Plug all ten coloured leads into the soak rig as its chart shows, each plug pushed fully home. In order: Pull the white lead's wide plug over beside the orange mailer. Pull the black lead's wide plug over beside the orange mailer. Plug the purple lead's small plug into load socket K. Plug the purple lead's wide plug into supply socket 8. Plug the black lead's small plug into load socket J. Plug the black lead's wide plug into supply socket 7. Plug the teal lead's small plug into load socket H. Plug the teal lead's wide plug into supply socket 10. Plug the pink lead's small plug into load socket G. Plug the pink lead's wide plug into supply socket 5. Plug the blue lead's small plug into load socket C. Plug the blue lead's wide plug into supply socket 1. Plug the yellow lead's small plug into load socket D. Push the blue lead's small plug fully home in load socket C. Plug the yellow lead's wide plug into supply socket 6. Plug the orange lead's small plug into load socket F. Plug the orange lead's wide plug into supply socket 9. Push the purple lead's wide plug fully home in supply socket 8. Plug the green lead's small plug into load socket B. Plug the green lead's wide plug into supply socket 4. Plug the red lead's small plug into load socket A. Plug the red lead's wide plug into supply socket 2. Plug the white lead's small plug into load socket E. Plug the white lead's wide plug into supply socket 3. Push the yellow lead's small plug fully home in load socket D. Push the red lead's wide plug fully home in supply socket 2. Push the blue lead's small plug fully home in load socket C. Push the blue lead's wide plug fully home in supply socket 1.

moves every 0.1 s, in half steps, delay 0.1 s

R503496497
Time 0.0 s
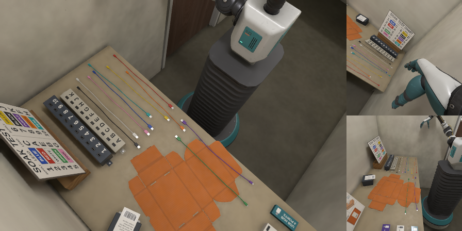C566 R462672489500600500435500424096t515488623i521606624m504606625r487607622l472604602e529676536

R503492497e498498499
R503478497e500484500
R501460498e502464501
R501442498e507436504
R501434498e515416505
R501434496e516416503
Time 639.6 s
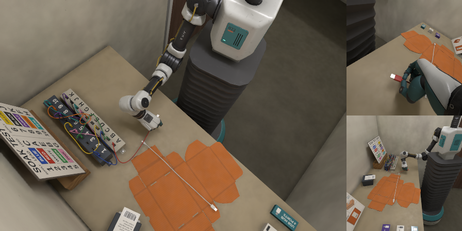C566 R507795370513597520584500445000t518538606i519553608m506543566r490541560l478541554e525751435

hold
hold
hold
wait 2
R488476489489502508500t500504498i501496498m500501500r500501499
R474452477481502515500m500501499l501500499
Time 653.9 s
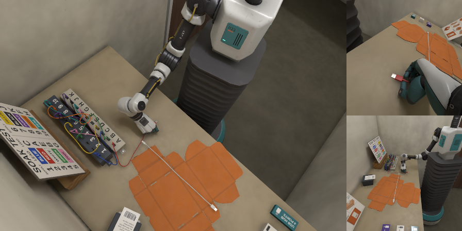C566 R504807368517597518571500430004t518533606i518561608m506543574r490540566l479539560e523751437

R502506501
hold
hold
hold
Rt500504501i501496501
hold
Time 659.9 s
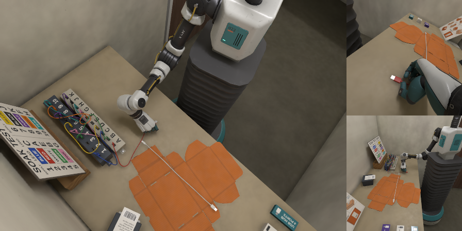C566 R503804369518597517569500428004t518533607i518561608m506543574r490540566l479539559e523752439

R502512501
R503506499
hold
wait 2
Rt500505500i500495500
hold
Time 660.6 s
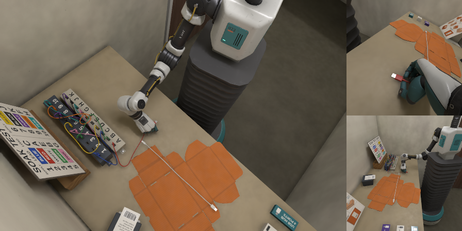C566 R503806369518597517569500427004t518533607i518561608m506543574r490540566l479539559e523752439

Ri500495500
Ri501495500
Ri501495500
Rt500501500
Rt500499500i500499500
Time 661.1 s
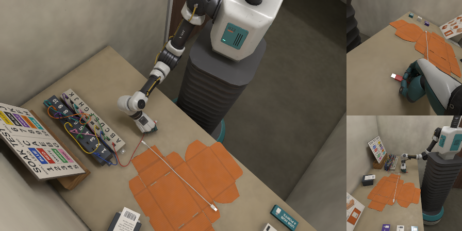C566 R503806369518597517569500428000t518538607i519554608m506543574r490540566l479539559e523752439

Rt500503498i500497498r500500499
Rt500505497i500495497m500500497r500500497l500501498
Rl501500497
Ri501495497m500500497r500500497
R503494499t501506497m500500497r500500497l501501498
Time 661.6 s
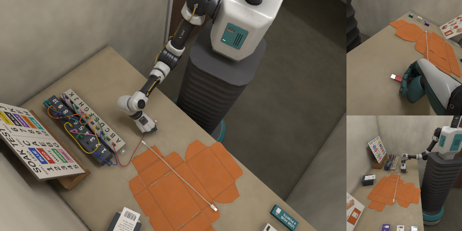C566 R503806369518597517569500428000t517538607i519552608m506544572r490540564l479539558e523752439

R503488499t501504498i501496498m500500497r500500497l500500498
R502482501t500503498i500497498m500500497l500500498
R502472501m500500497r500501498l500501498
R502462501
R503452499m500500499
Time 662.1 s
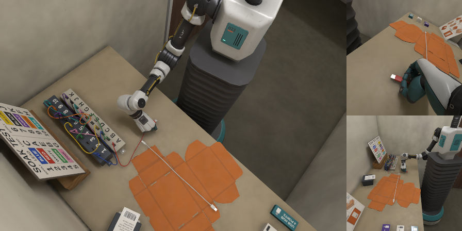C566 R503804369518597517569500427000t518538606i519552608m507544567r490540560l479540554e523752439

R502446501
R502446501
R502456501
R503470499
hold
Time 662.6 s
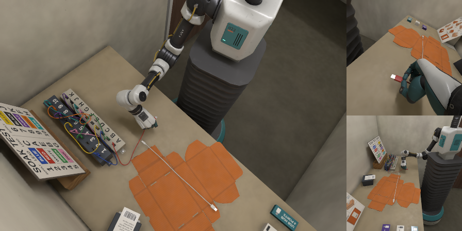C566 R503793369517597517569500428000t518538606i519552608m507544566r490541559l479541554e521751441

hold
hold
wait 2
R491472486490498510500t501504498i501496498r499501499
R478446472481496519500m500501499l500500499
R468424462474494527500
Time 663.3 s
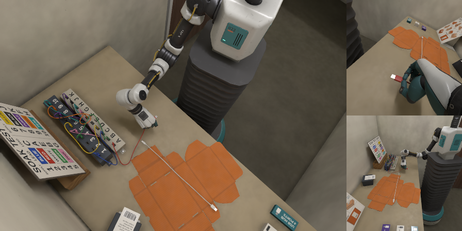C566 R503790368516597516569500428000t518538606i519552608m507544566r490541559l479541554e521751440

R465422460471492528500r500501499
R458426459470492531500m500500499r500501499
R451436460468492530500
R440446459469492529500
R433456459469490529500
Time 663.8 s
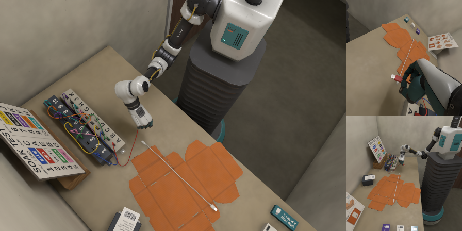C566 R492774358493600493573500432000t518538606i519552608m507545565r490542558l478541553e517750438

R427462458469490529500
R425466462468492530500
R420466464470492531500
R416464466470494534500t500506497i500495497m500500499r500500499l500501499
R409468462471494532500t500505498i500496498
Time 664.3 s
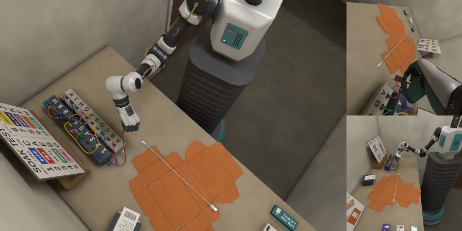C566 R474765348473591468578501437000t518538606i519552608m507545565r490542558l478541553e509746438

R404476459471494532500
R400490453475492530500
R400506450477494526500t500505497i501495497
R405524449480496524500t500506497i501494496m500500499r500501499
R414538454483498518500t501507496i502493496l500500499
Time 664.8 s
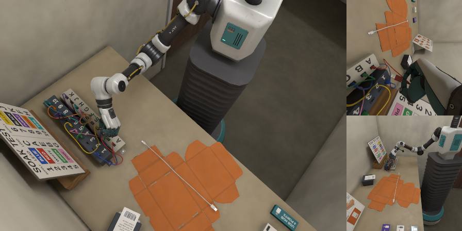C566 R450761337455573448580507441000t518538607i519552608m507545564r490542557l478542552e500739434

R437552461488498514500t501508496i502492495
R459560471493500508500t501509495
R483560482t501510495i499491494
R495548488i497493495
R503528495
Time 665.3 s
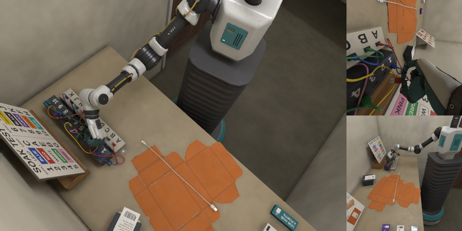C566 R435773328449564442580510441000t516539607i524551608m507545563r490543556l478542551e497732423

R505510498t503506497i499495497
Rt503504498i500495498
Rm500500501l501500501
Rr500499501
hold
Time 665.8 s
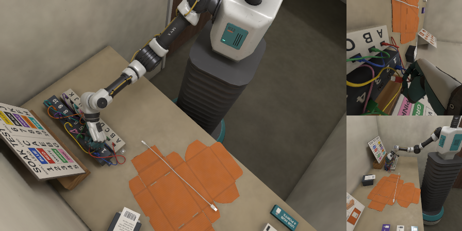C566 R435777327449564442580510441000t514539607i519551609m507545563r490543556l478542551e497732421

hold
R502496501487506502500
R502496501477514506500
R503498504469518506500
R504494500468518508500i501496497
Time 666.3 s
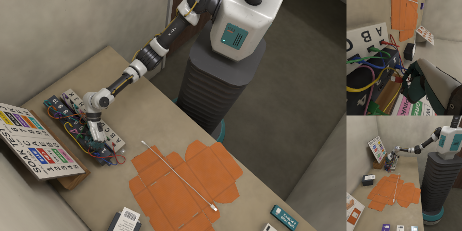C566 R435777327445558440576506436000t514538607i519551609m507544564r490542557l478542552e498734424

R505496498467516507500m500500501
R505498496468516505500
R504498497468518505500
R504498497469516506500
R505502498477512506500
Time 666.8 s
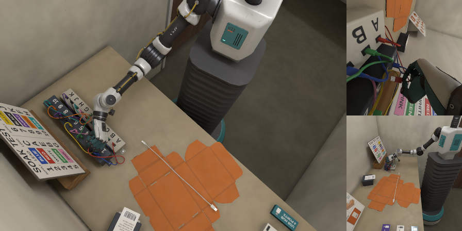C566 R435776326434539436567492426000t515538607i520551608m507544565r490542557l478542552e502740432

R504504497
R504502497495500502500
hold
hold
hold
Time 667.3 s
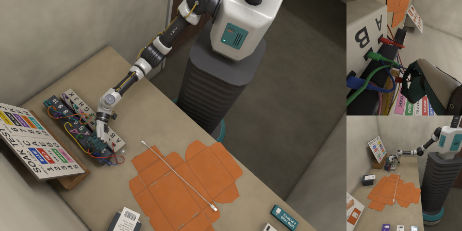C566 R435778326431532435565487425000t515538607i520551608m507545565r490542557l478542552e503741433

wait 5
R504498500501502498500
R503500499504502497500
R504500497
R504498497
R505500498
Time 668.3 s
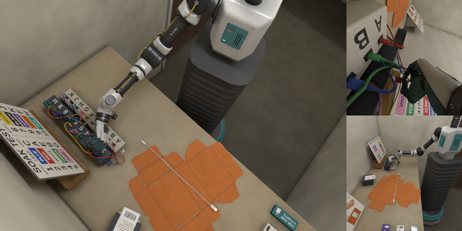C566 R435778326431534436564487424000t515538607i520551608m507545565r490542557l478542552e503741432

R505498498497500501500
R503498499496500503500
hold
hold
hold
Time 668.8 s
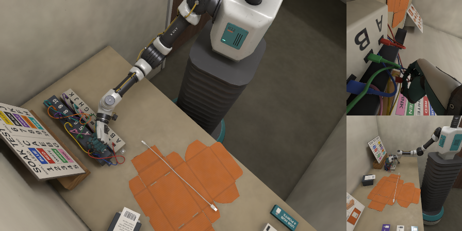C566 R435779325431532435564486424000t515538607i520551608m507545565r490542557l478542552e503740432

R504496502
hold
hold
R502498501
hold
R502500501
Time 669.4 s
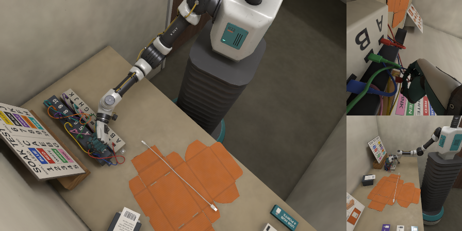C566 R435778325431532435564486424000t515538607i520551608m507545565r490542557l478542552e503740432

Rl500499501
Rm500500501r500500501
Rr500500502l501499502
Rm500500502
Rr500499502
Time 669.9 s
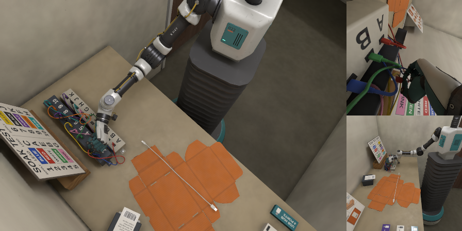C566 R435779325431532435564486425000t515538607i520551608m507544566r490542559l479540553e503740431

Rm500499502l500500501
hold
Rl500500501
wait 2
R504496500
R504494502
R502492501
hold
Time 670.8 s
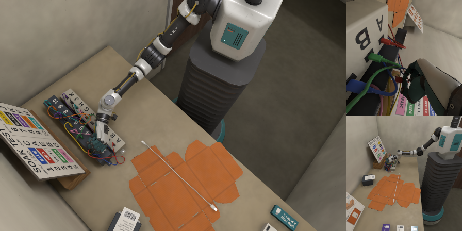C566 R435779325431532435564486424000t515538607i520551608m507543568r490541560l478540555e503740432

hold
Rm500501499r500501499l500500499
Rm500501498r500501498l500501498
hold
Rm500500498r500500498
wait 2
R504496502
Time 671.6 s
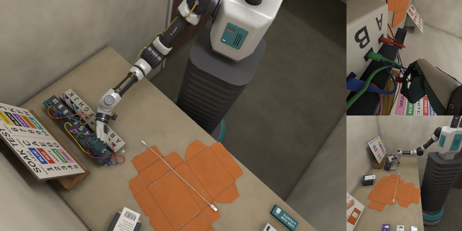C566 R435778325431532435564486425000t515538607i520551608m507544565r490542558l478541553e503740432

hold
R505498503
R504498502
R504500502
R503498499
R503498499
R503498499
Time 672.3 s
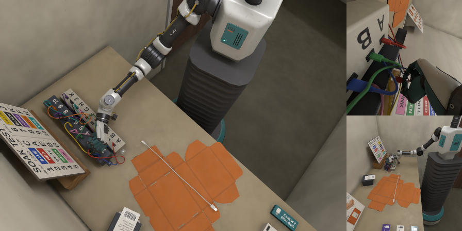C566 R435779325431532435564486424000t515538607i520551608m507544565r490542558l478541553e503740432

hold
hold
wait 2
R501496498
hold
R501496498
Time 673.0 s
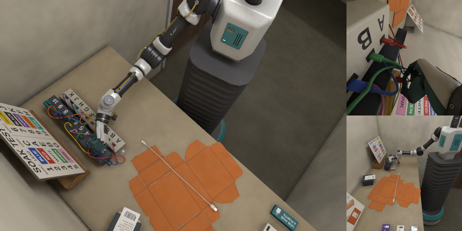C566 R435779325431532435564486424000t515538607i520551608m507544565r490542558l478541553e503740431

R501496498
R501498498l501500499
hold
hold
hold
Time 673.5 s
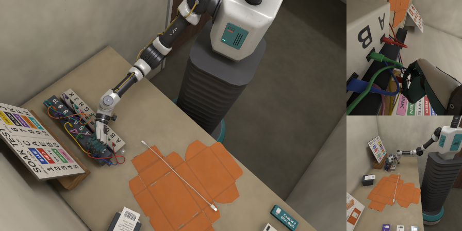C566 R434779325431532435564486425000t515538607i520551608m507544565r490542558l479541552e502740431

R505498503495498504500l500500501
R508500507489496508500m500500501r500500501
R509500509488494509500m500500502r500500502l500499502
R509500509489494508500
R506498506493496505500m500500502r500500502
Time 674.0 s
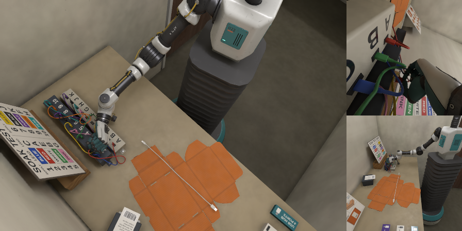C566 R435779325431526432567485427000t515538607i520551608m507544566r490542559l479541553e501739432

R504498505l500500501
hold
hold
hold
R504498505501500494500
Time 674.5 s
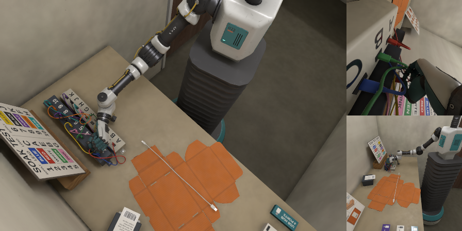C566 R435779326432523431568484428000t515538607i520551608m507544568r490542560l478540555e500739432

R505500507503502486500
R507500513507502483500
R507502513509504487500
R507502513508504493500
R506504510505506498500
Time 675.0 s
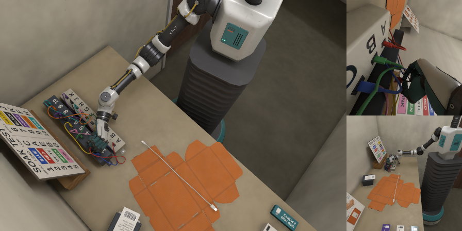C566 R436779327433532433565481426000t515538607i520551608m507544568r490542560l478540555e501740434

hold
hold
Rt504506497i501494497
Rt504507496i501493496m500500499r500500499l501500499
hold
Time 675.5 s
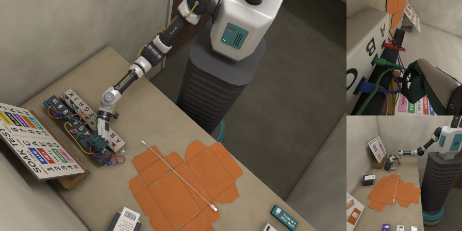C566 R436780328432532435563482425000t515538607i520552608m507544568r490542560l478540555e503741435

Rt503509495i500492495m500500498r500500498l500501498
hold
R503500504t503510495m500500498r499501498l500501498
R502500505i500491494m500501498r499501498
hold
R502500505
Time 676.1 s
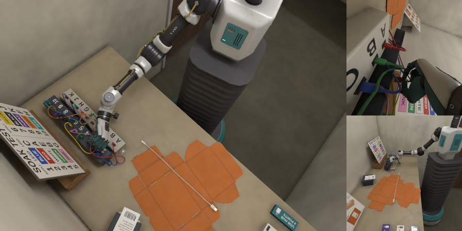C566 R436780329432533435563482425000t515539607i521552608m507544565r490542558l478542552e503741436

R501500503
hold
Rm500500499r500501499l500500499
hold
hold
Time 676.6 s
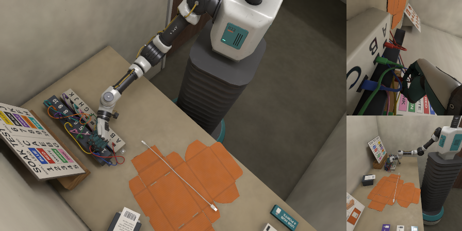C566 R435780329432533435563482425000t515539607i519552608m507545564r490543557l478542551e502741436

R504502502510500507500t504512493i502489493
R503504504517500516500
R504510505515500515500
R503514506i502488492
R503520506
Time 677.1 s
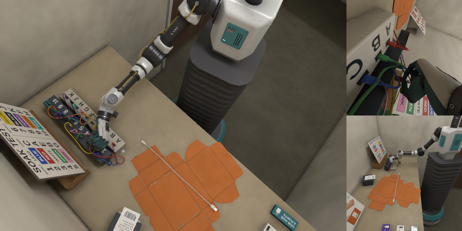C566 R435780329429532437564491424000t515539607i520552609m507545563r490543556l478542551e504742435

R501522507
R501524507
R501528507
R502526505
R503524506
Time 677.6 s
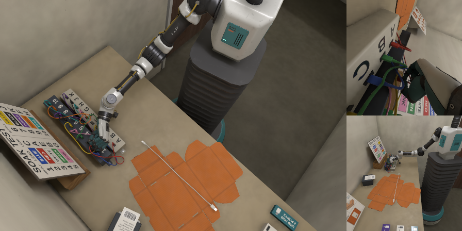C566 R435782329429531437564491424000t515539607i519552609m507545563r490543556l478542551e504742434

hold
R502524508
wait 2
R503518506503500499500
R503510506500500500500
R502504505
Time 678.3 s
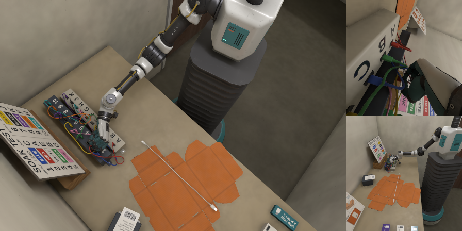C566 R435782329429531437564491424000t515539607i519553609m507545563r490543556l478542551e503741434

R502496505i503488492
R502494505t504508495i502492494m500500502r500499501l500499501
R503494504t503501498i501500497m500499503r500499504l501498506
R504492505499500502500t502497500i499505499m499499509r500498505l501498505
R509490505t501495500i498505499m499500507r500498508l501499507
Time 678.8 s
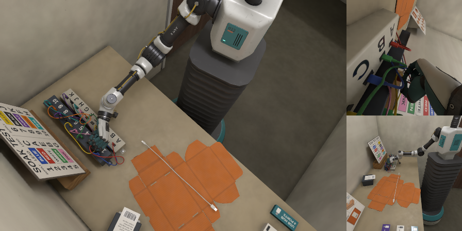C566 R435781329429531437564491424000t516540606i520554609m507545565r490542558l478540552e504742436

R512484507i498505500m500500506
R516480509t500498500m500499504r500499504
R520470513i500501500m500499503
R525464518t500498500i500501500r500500501
R530454532
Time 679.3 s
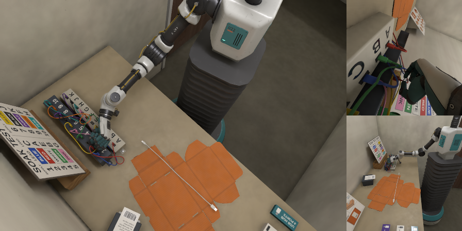C566 R437779331429531436564491424001t517535606i518560608m506543574r490540566l479539559e506744439

R538450548502500501500
R549442561503500499500
R555444566505498498500
R551468566515496490500
R537502566523492483500
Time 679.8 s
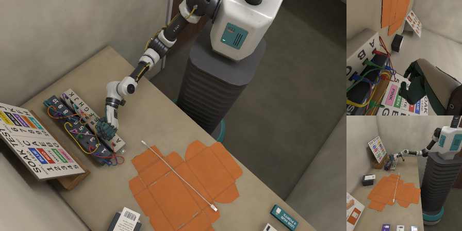C566 R446768342430533437565492424004t517533606i518560608m506543574r490540566l479539559e511748455

R519534558530490478500
R506552553533490477500
R499556552534490475500
R499556556535490473500
R502548560535490473500
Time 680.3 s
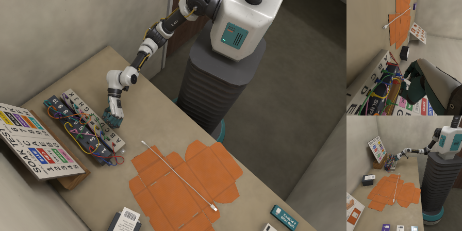C566 R451776356441557442569498428004t517533606i518560608m506543574r490540566l479539559e506744466

R502544564536490476500
R501536569536490476500
R501532573536492476500
R500524575535492473500
R500518580535492473500
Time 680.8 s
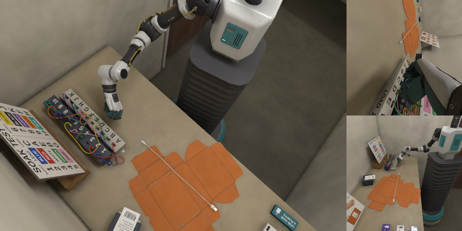C566 R452787372459581458575503433004t517533606i518560608m506543574r490540566l479539559e498738471

R501510582535492473500
R502504585535494473500
R504496586535494473500
R503488588535494473500
R502480590535494473500
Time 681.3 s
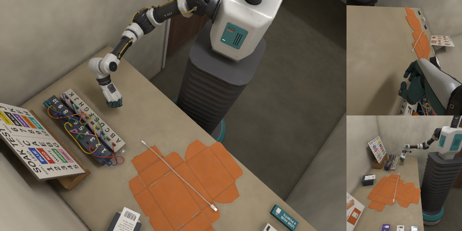C566 R452791393480596481579504439004t517533606i518560608m506543574r490540566l479539559e490729475

R501472591535494473500
R503464592535494473500
R503458592535494473500
R502452590533494472500
R500448584530494473500
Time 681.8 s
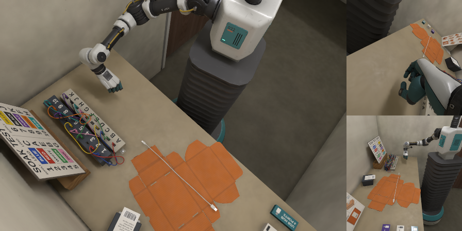C566 R453785415501600507583503444004t517533606i518560608m506543574r490540566l479539559e483719479

R500448572526494478500
R500454559523496483500
R502468535515498490500
hold
R504494502
